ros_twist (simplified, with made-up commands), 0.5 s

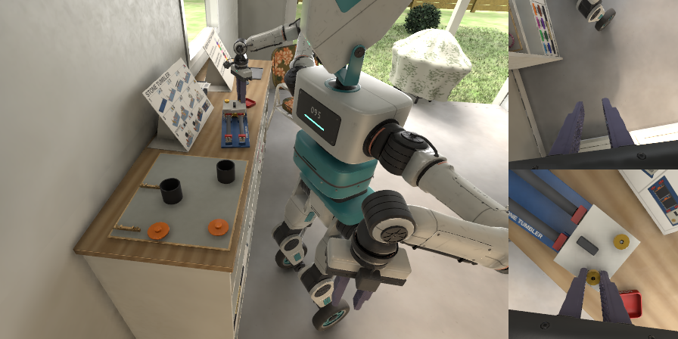R 108 -642 96, 0 0 -100, 12 -99 0, 22. L 340 430 178, 0 0 -100, -82 58 0, 32. Base. Camera 640 590 750, -34 -69 -64, -90 43 2

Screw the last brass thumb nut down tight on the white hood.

right_twist: {linear: {x: 0.000, y: 0.000, z: 0.002}, angular: {x: 0.00, y: 0.00, z: -1.99}}
right_gripper: {position: 0.000}
left_twist: {linear: {x: 0.000, y: 0.000, z: 0.000}, angular: {x: 0.00, y: 0.00, z: 0.00}}
left_gripper: {position: 0.032}
cmd_vel: {linear: {x: 0.000, y: 0.000}, angular: {z: 0.000}}
